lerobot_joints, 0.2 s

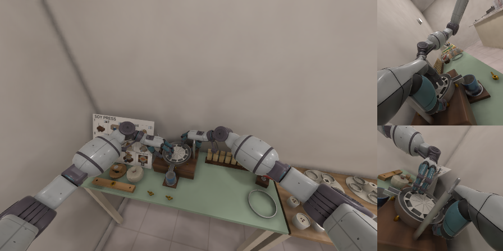R joints 63 28 -61 84 89 -38 -42, 744 73 113, 14 37 -92, 31 87 39, 41, tips 24 29 153, 33 90 155, 9 90 154. L joints 44 42 -31 86 106 -73 -75, 656 202 115, 3 -39 -92, -4 92 -39, 41, tips 20 -29 153, 34 -90 154, 9 -91 155. Torso joints 534. Base. Head 6 38. Camera 158 9 743, 78 8 -62, 11 -99 0
{"right_j1.pos": 62.7, "right_j2.pos": 28.5, "right_j3.pos": -61.4, "right_j4.pos": 83.8, "right_j5.pos": 88.6, "right_j6.pos": -38.4, "right_j7.pos": -41.7, "right_grip.pos": 34, "right_thumb_x.pos": 23.8, "right_thumb_y.pos": 29.4, "right_thumb_z.pos": 152.9, "right_index_x.pos": 33.4, "right_index_y.pos": 90.5, "right_index_z.pos": 154.9, "right_middle_x.pos": 8.9, "right_middle_y.pos": 90.5, "right_middle_z.pos": 154.4, "left_j1.pos": 44.4, "left_j2.pos": 42.2, "left_j3.pos": -31.2, "left_j4.pos": 86.1, "left_j5.pos": 106.0, "left_j6.pos": -72.8, "left_j7.pos": -74.5, "left_grip.pos": 35, "left_thumb_x.pos": 20.3, "left_thumb_y.pos": -28.7, "left_thumb_z.pos": 152.9, "left_index_x.pos": 33.6, "left_index_y.pos": -90.3, "left_index_z.pos": 154.4, "left_middle_x.pos": 9.0, "left_middle_y.pos": -90.6, "left_middle_z.pos": 154.8, "t1.pos": 533.6, "forward.pos": 0.0, "left.pos": 0.0, "turn_left.pos": 0.0, "pan.pos": 6.1, "tilt.pos": 38.2}

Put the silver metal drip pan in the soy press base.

{"right_j1.pos": 62.3, "right_j2.pos": 28.8, "right_j3.pos": -60.8, "right_j4.pos": 83.6, "right_j5.pos": 89.5, "right_j6.pos": -38.5, "right_j7.pos": -42.6, "right_grip.pos": 31, "right_thumb_x.pos": 29.2, "right_thumb_y.pos": 32.5, "right_thumb_z.pos": 152.7, "right_index_x.pos": 33.5, "right_index_y.pos": 90.9, "right_index_z.pos": 154.9, "right_middle_x.pos": 8.9, "right_middle_y.pos": 90.3, "right_middle_z.pos": 154.3, "left_j1.pos": 43.9, "left_j2.pos": 42.7, "left_j3.pos": -30.6, "left_j4.pos": 86.3, "left_j5.pos": 106.8, "left_j6.pos": -73.1, "left_j7.pos": -75.1, "left_grip.pos": 25, "left_thumb_x.pos": 20.4, "left_thumb_y.pos": -39.5, "left_thumb_z.pos": 151.2, "left_index_x.pos": 33.5, "left_index_y.pos": -90.2, "left_index_z.pos": 154.3, "left_middle_x.pos": 9.0, "left_middle_y.pos": -91.4, "left_middle_z.pos": 154.8, "t1.pos": 533.8, "forward.pos": 0.0, "left.pos": 0.2, "turn_left.pos": 0.0, "pan.pos": 6.1, "tilt.pos": 38.2}
